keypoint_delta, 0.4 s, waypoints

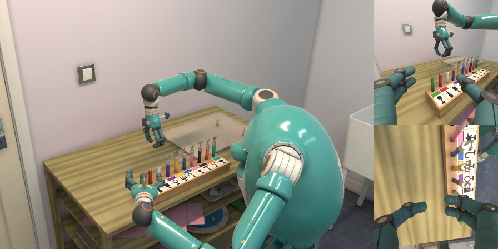R -119 808 1421, 5 100 -3, 60 -5 -80, 29, tips 0 -24 130, 12 22 131, -12 23 131. L -133 791 1163, -9 5 100, 99 7 8, 80, tips 0 49 145, 12 -48 147, -12 -48 147. Base. Camera 977, 1 45 89, 100 -3 0

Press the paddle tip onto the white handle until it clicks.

R503506617523498518468501489t500500500i500500500m500500500 L500500500504500501496499500i500500500m500500500 B500500500
